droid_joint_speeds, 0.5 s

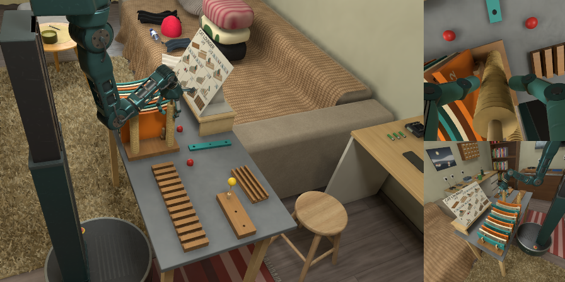R joints -25 2 116 15 -80 160, 394 211 987, 0 -1 -100, -67 -75 0, 44, tips 0 -30 152, 26 15 152, -26 15 152. Torso joints 832. Base. Camera 27 -1074 2014, 31 68 -66, 94 -32 11

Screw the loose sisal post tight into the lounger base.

[0.22, 0.30, -0.40, 0.89, -0.90, -1.67, 0.75, 0.000, 0.008, 0.003, -0.003, -0.002, 0.003, 0.009, -0.005, 0.000, 0.000, 0.000, 0.000, 0.000]
